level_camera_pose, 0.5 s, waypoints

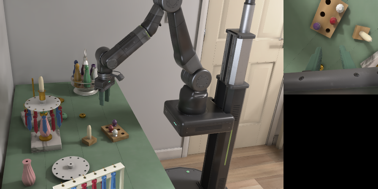R -139 696 1381, 0 100 0, -41 0 -91, 37. Base. Camera 867, 2 43 90, 100 -6 0
R465674595500600500459500409037 B500500500

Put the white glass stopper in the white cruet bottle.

R480693579500600500456500410037
